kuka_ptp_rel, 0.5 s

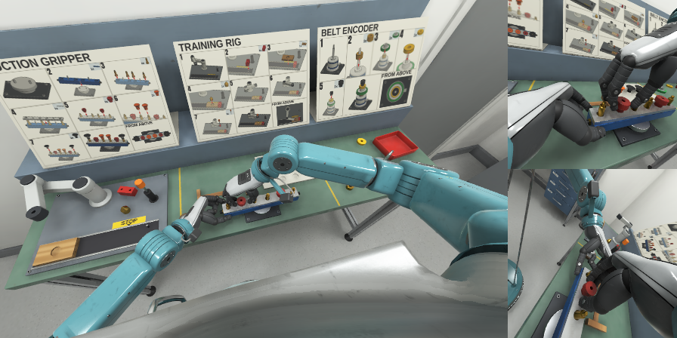R joints 43 35 -65 110 60 -60 -17, 366 -49 85, 1 -1 -100, 19 98 -1, 30, tips 14 24 124, 21 69 126, 4 69 126. L joints 5 28 -45 107 17 -27 68, 367 4 45, 0 -79 -62, -100 -1 0, 17, tips 15 -25 124, 14 -69 125, 6 -45 63. Torso joints 419. Base. Head -14 54. Camera 106 -18 615, 56 -14 -81, -25 -97 0

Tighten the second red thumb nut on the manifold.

R: PTP_REL {A1 12.19, A2 -14.13, A3 -5.30, A4 -25.75, A5 27.60, A6 -25.39, A7 -62.03}
R: GRIP(30.5)
R: SET_index({index_x 0.0, index_y 0.1, index_z -1.0})
R: SET_middle({middle_x -0.2, middle_y 1.2, middle_z -0.2})
L: PTP_REL {A1 -0.02, A2 -0.04, A3 0.00, A4 -0.01, A5 -0.05, A6 -0.01, A7 0.00}
L: GRIP(1.2)
